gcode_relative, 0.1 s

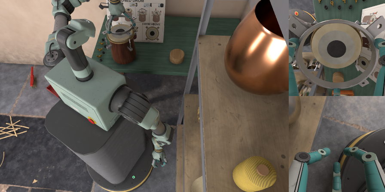R 88 -314 333, -34 -25 -91, -28 95 -15, 36, tips 0 -26 146, 22 13 147, -22 13 147. L 514 251 1041, 0 0 -100, 56 83 0, 142, tips 0 91 141, 79 -45 140, -79 -46 140. Base. Camera -224 -478 1839, 42 33 -85, 56 -83 -4

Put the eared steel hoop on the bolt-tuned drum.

T1 G91 G1 X0.0 Y0.0 Z0.0 A0.0 B0.0 C0.0 S35.8
T2 G91 G1 X-0.8 Y1.9 Z-8.0
